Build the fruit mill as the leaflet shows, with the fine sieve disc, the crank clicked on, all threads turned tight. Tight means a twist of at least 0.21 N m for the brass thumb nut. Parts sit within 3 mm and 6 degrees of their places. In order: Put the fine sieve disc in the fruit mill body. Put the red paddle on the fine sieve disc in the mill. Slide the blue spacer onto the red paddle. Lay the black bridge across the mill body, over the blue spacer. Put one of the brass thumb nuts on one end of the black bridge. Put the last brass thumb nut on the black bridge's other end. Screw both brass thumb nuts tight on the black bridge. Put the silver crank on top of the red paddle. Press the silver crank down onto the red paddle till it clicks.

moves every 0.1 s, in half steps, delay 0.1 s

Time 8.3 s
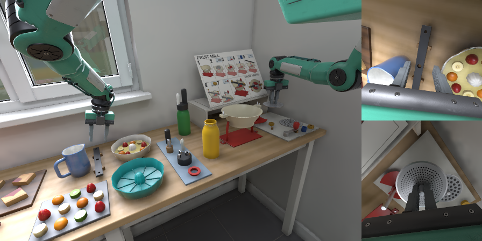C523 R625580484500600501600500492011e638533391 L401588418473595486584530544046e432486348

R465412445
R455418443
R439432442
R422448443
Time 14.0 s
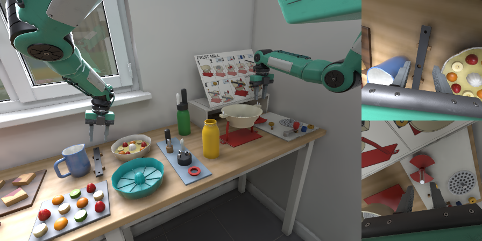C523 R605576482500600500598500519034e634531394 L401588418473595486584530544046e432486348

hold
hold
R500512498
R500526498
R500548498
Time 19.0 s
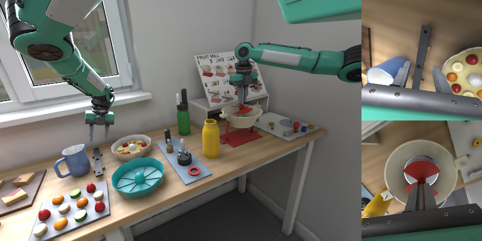C523 R567567443500600500598500517011e649526401 L401588418473595486584530544046e432486348

R502530498
R502526498
R502528498
R502526498
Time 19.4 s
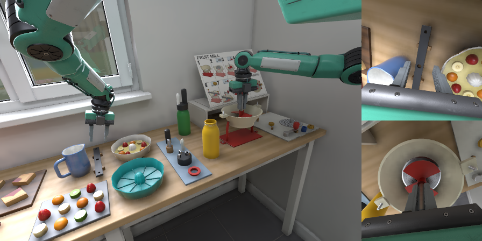C523 R567574443500600500598500518011e648527399 L401588418473595486584530544046e432486348

R502520498
R502512498
hold
hold
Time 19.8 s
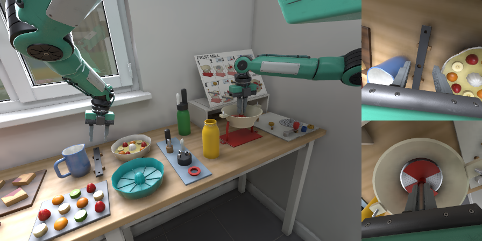C523 R567577443500600500598500517011e648527398 L401588418473595486584530544046e432486348

R500498498
hold
R500498498
R500498498500500500523
hold
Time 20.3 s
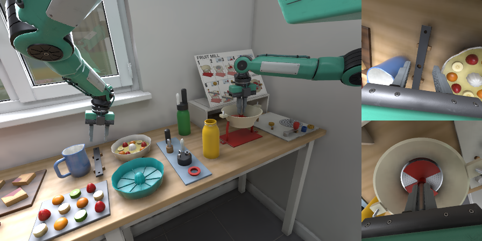C523 R566577443500600500598500518018e648527398 L401588418473595486584530544046e432486348

hold
hold
R502496498
R502484498
R502464498
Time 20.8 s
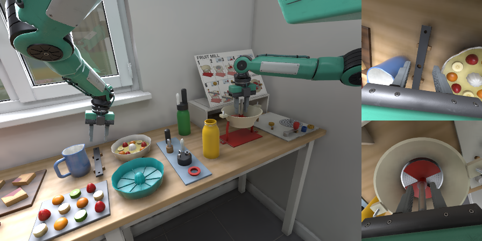C523 R566577443500600500598500518034e648527398 L401588418473595486584530544046e432486348

R502436498
R504414499500502502510
R504416499500508500500
R507434497500516500500e496488520
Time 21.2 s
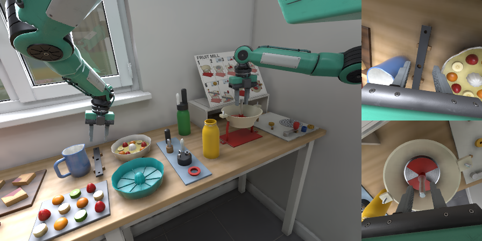C523 R566563443499600500599501516044e648525402 L401588418473595486584530544046e432486348

R517456497500522500500e512484519
R537472500500528500500e535480518
R564486497500538500500e565472514
R586492498500550500500e588466508
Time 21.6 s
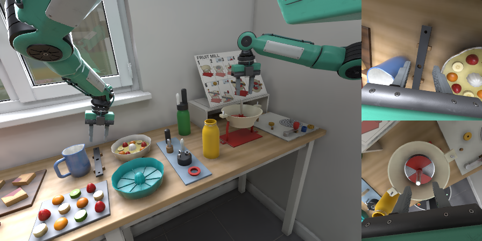C523 R571554443500600500600500498044e656521405 L401588418473595486584530544046e432486348

R603494497500562500500e594476489
R609500497500566500500
R609508497500566500500
R607518498500566500500
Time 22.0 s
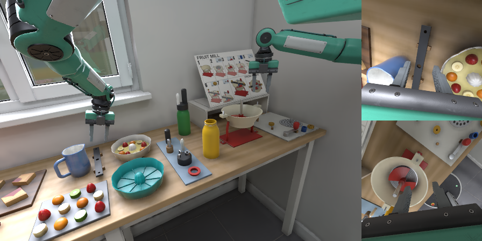C523 R592554443500600501590500456044e675519398 L401588418473595486584531544046e432486348

R605534498500568500500
R598548498500568500500
R590560499500566500500
R584570497500566500500
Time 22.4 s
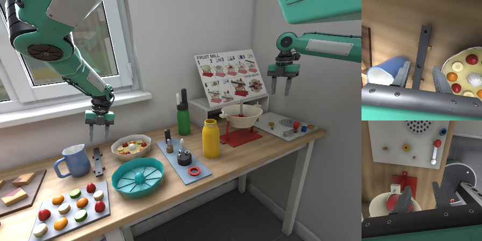C523 R612562443500600500558501419044e687520384 L401588417473595486584530544046e432486348

R586576498500568500500e529508443
R582576499500566500500
R582576499500564500500
R506502501500502500500
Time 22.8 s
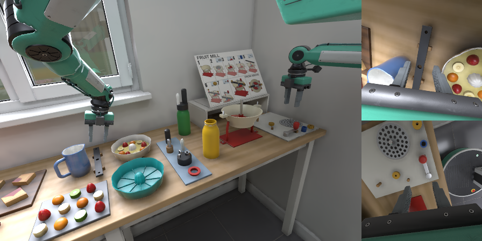C523 R624572442499600500529500404044e691521377 L400588417473595486584530544046e432486348

hold
R504500499
hold
R504498499500498500500
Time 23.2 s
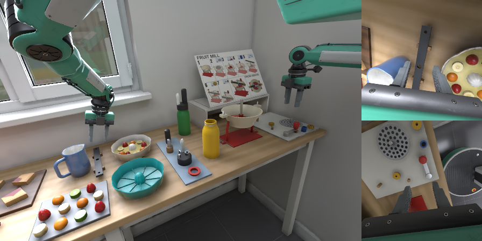C523 R624572442499600500527500404044e691521377 L401588418473595486584530544046e432486348

Re486510497
Re467530481
R498498498e448548466
Re438552464
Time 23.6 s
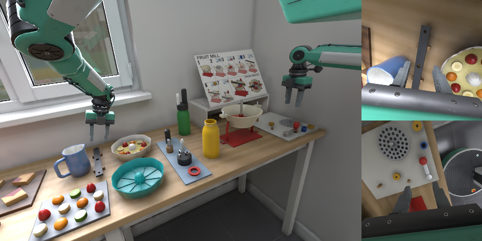C523 R625573443499600500528500404044e686526373 L402588418473595486584531544046e433486348

R496498499e434550464
Re432544465 L500498498
Re427540466
R502498498e429536471
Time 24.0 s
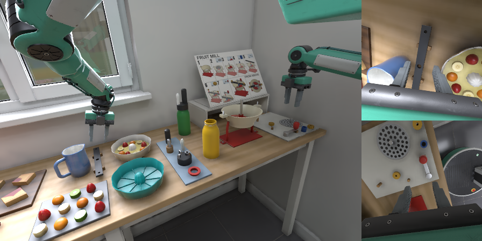C523 R624572443499600500528500404044e672536365 L401588418473595486584530544046e433486348

Re452522484
hold
hold
hold
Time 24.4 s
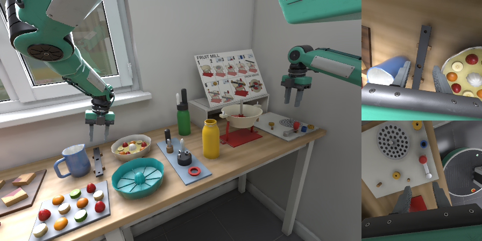C523 R624572442500600500528500404044e666539362 L401588418473595486584530544046e432486348

hold
R506498501 L506498499 B500502500
R510498502 L510498502 B499504500
R513498505 L515498505 B499507500
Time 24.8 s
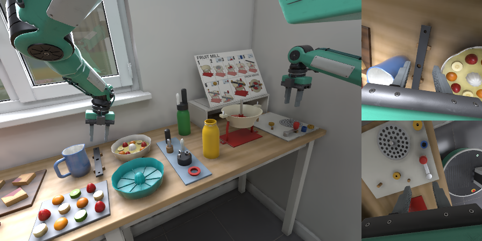C523 R625572443500600500528500404044e666538362 L401588418473595486584531544046e432486348

R517498506 L519498506 B498510501
R523498509 L523498509 B498512500
R525498509 L525498509 B498513500
R527498510 L528496512 B498515500
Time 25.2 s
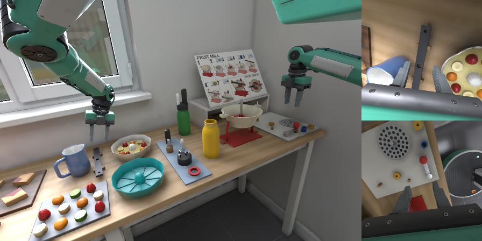C523 R624572443500600500528500404044e664537361 L401588418473595486584531544046e428486347

R528500512 L528496512 B497515500
R526500512 L527498510 B497514500
R527498510 L525498507 B498513500
R525498507 L525496509 B498512500
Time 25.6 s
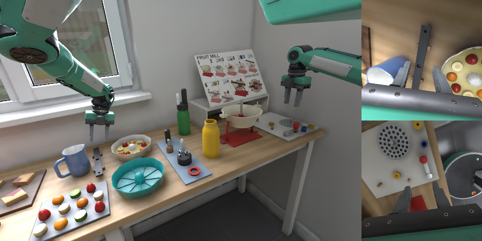C523 R624572443500600500528500404044e660536359 L401588417473595486584531544046e424487346

R519500506 L521498508 B498510500
R513500505 L513498505 B499507500
R510500502 L510496502 B500504500
hold
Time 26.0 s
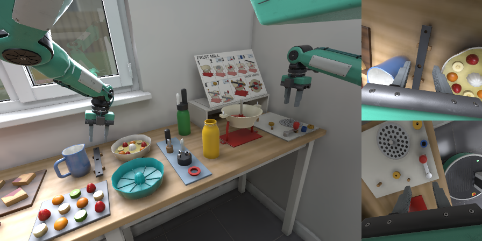C523 R624572443500600500528500404044e659536358 L401588418473595486584530544046e422487346

hold
hold
R502498498
hold
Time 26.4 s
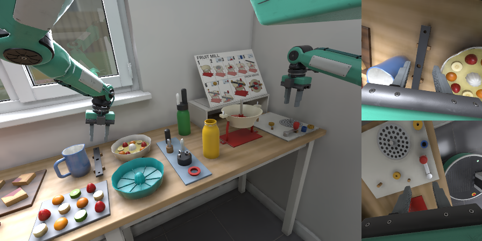C523 R624572443500600500528500404044e659536358 L401588418473595486584531544046e422487346

hold
hold
hold
R513510499500498500500
R527524498500494500500
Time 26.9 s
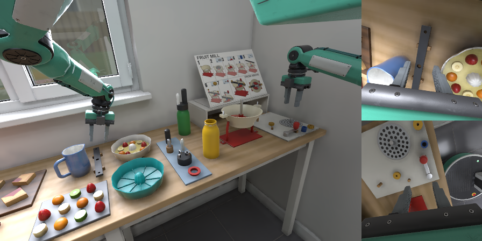C523 R624573443500600500528500404044e659536358 L401588418473595486584531544046e422487346

R548544496500490500500
R564560497500486500500
R574570497500484500500
R572568499502486500500
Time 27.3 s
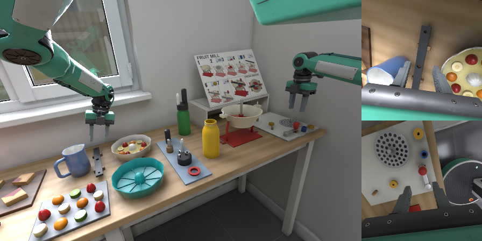C523 R637585443500600499538500407044e665533354 L401588418473595486584531544046e422487346

R558554498502488500500
R535532497500492500500
R517514497
hold
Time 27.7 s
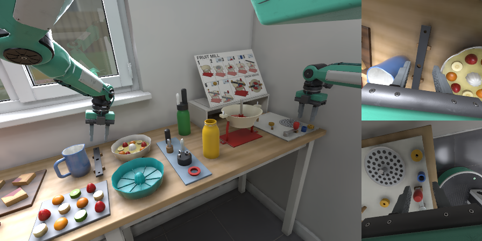C523 R646593443500600500543500410044e669532353 L401588418473595486584531544046e422487346

R500498498
hold
R500500498
R500512500502500500500
R500526502
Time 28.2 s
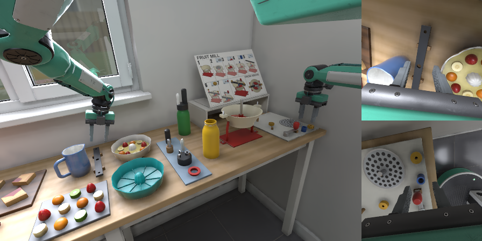C523 R646594443500600500543500410044e668532353 L401588418473595486584531544046e422487346

R500546502
R500558500
R498552498
R500532498
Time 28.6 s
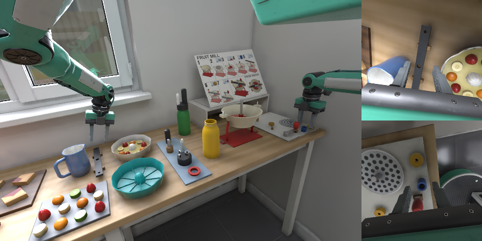C523 R645604443500600500543500410044e665534353 L401588418473595486584531544046e422487346

R502514498
hold
R500500500
R500500500500500500460
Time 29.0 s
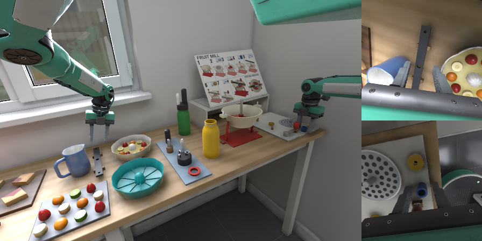C523 R646607443500600500543500410044e665534353 L401588418473595486584531544046e422487346

R500498498500500500460
R500498498500500500464
hold
hold
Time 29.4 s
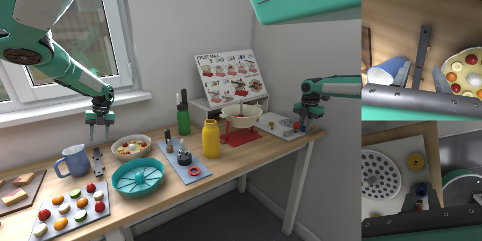C523 R645607443500600500543500410021e664534354 L401588418473595486584531544046e422487346

hold
R500482498 L499508494
R500460498 L494522491
R502428498500494500500e526486501 L489544485
R502404498500488500500e536480506 L483562484500498502500
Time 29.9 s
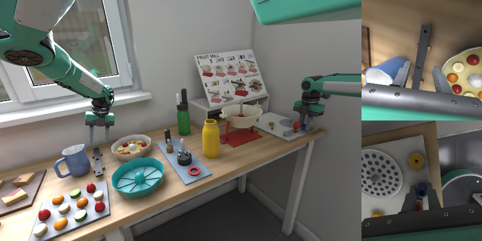C523 R645599443500600501545500410021e667533353 L400593416473595486584530544046e424489346

R501392496500484500500e539476508 L483568486
R501388496500482502500 L484562488500500500500
R502386498500478502500 L488546491
R498384498498478500500 L493530492500500500460
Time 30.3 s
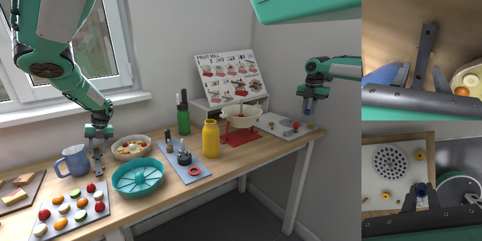C523 R645579443500600501554501416021e676527354 L396605414473595485584531545046e432497351

R484390497498478500500e525474536 L497510495500500502460
R465396499500478500500e536458551 L499502496500500500462
R437418499500478500500e539448566 L500498498
R411444497498478500500e528448578
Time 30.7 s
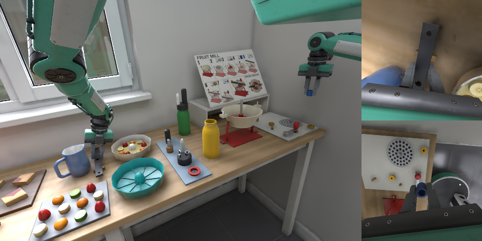C523 R638555443500600501569501427021e683519364 L396608414473595485584531545026e433499352

R394474498498478502500e502464578
R386490498500478502500e472486572
R384500498500480502500e457498569
R384502496500480502500e442510563
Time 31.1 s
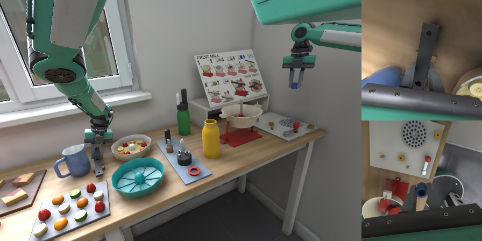C523 R615552443500600500579500439021e680515379 L396608414473595485584531545026e433499352

R386502498500478502500
R386502498500478502500e425514556
R386504498502478500500e428502560
R388506499502480500500e423506553
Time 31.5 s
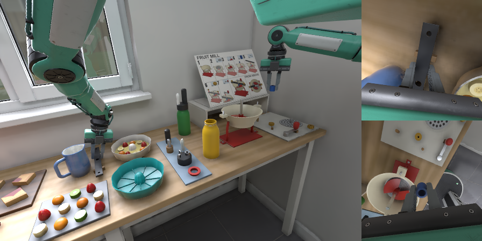C523 R591553443500600500588500452021e665517391 L396608414473595485584531545026e433498351

R392506498500480502500
R396504496500480502500
R421504497500484500500
R451502498502490500500
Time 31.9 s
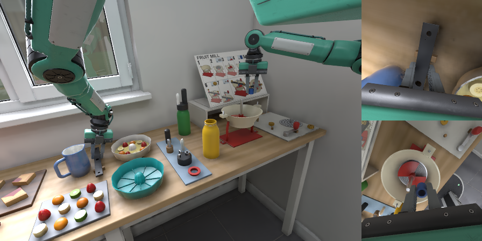C523 R570554443500600499594500465021e649519398 L396608414473595485584531545026e433498351

R480500498
hold
R502498498
hold
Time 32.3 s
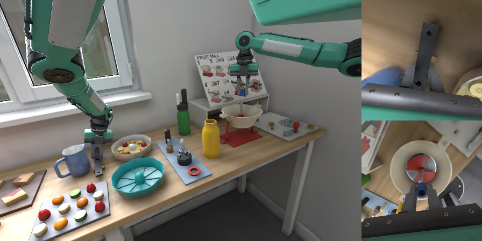C523 R567555443499600500594501466021e647520399 L396608414473595485584531545026e433498351

hold
hold
R500512500
R500524502
R500528502
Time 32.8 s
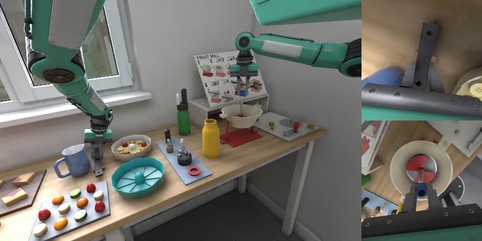C523 R566558443499600500594501466021e646520398 L396608414473595485584531545026e433498351

R502526500
R500536498500500502500
R500552498
R502568498
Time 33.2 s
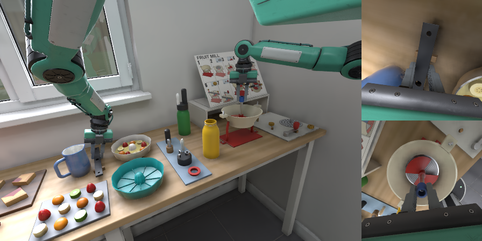C523 R566567443499600500594501466021e646522396 L396608414473595485584531545026e433498351

R502572498
R503558497
R500534498
R500514498
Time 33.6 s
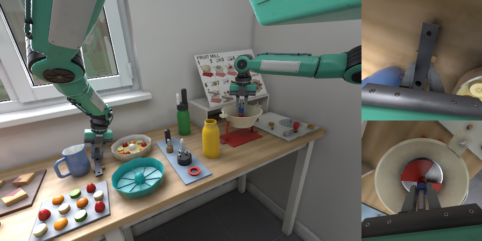C523 R566578443499600500594501466021e645525393 L396608414473595485584531545026e433498351

hold
hold
L506482501
R504498499 L514464503
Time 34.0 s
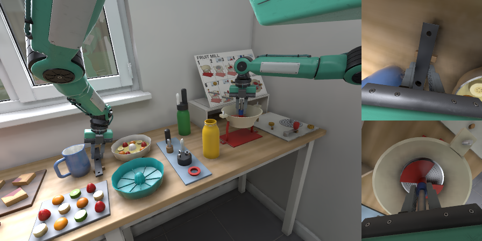C523 R566578443499600500594501466021e645525392 L396607414473595485584531545026e432498351

L529440500500494500500
R503498497500500500523 L550422496500486500500
L566412489500478500500
R502496498 L576412488500474500500
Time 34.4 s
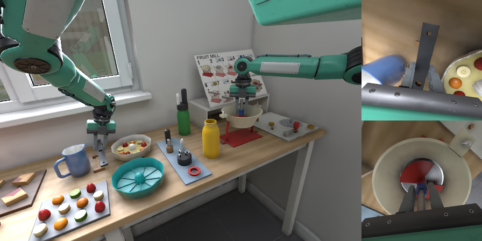C523 R566578443499600500594501466044e645525392 L405593414474595483580531552026e422489345

R502482498e499490512 L579418484500472500500
R502464500 L581418484498472500500
R502436500 L581418484498470500500
R502414498 L579418486498470498500
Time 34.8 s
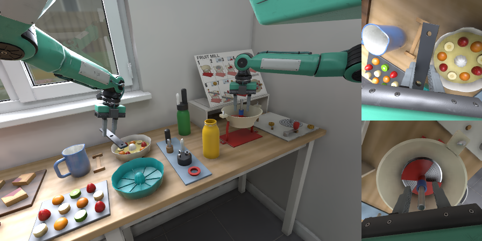C523 R567571443499600500594501466044e646523395 L421576411478595478567531567026e417482340

R502408498500500500503 L583418485500472498500
R507424497 L585422485500472500500
R527446510 L594434491498472500500
R551468519 L603446497498470500500
